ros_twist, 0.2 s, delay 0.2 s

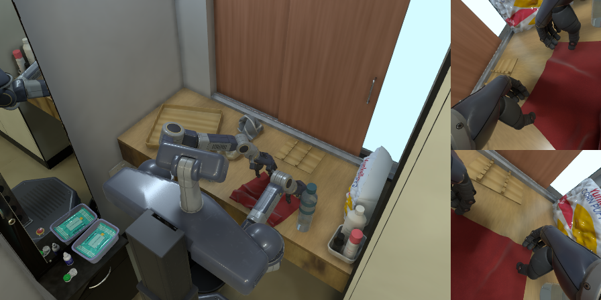R 573 -81 827, -3 0 -100, 95 -31 -3, 38, tips 15 20 124, 21 73 125, 4 74 125, -12 74 122, -27 76 109. L 612 95 827, -1 2 -100, -74 67 2, 38, tips 15 -20 124, 21 -73 125, 4 -74 125, -12 -74 122, -27 -76 109. Base. Camera -453 -498 2235, 55 43 -72, 60 -80 -1

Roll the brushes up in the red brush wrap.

right_twist: {linear: {x: 0.001, y: 0.000, z: -0.019}, angular: {x: 0.00, y: 0.00, z: 0.00}}
right_gripper: {position: 0.038}
right_thumb: {thumb_x: 0.000, thumb_y: 0.000, thumb_z: 0.000}
right_index: {index_x: 0.000, index_y: 0.000, index_z: 0.000}
right_middle: {middle_x: 0.000, middle_y: 0.000, middle_z: 0.000}
right_ring: {ring_x: 0.000, ring_y: 0.000, ring_z: 0.000}
right_little: {little_x: 0.000, little_y: 0.000, little_z: 0.000}
left_twist: {linear: {x: 0.000, y: -0.002, z: -0.019}, angular: {x: 0.00, y: 0.00, z: 0.00}}
left_gripper: {position: 0.038}
left_thumb: {thumb_x: 0.000, thumb_y: 0.000, thumb_z: 0.000}
left_index: {index_x: 0.000, index_y: 0.000, index_z: 0.000}
left_middle: {middle_x: 0.000, middle_y: 0.000, middle_z: 0.000}
left_ring: {ring_x: 0.000, ring_y: 0.000, ring_z: 0.000}
left_little: {little_x: 0.000, little_y: 0.000, little_z: 0.000}
cmd_vel: {linear: {x: 0.000, y: 0.000}, angular: {z: 0.00}}
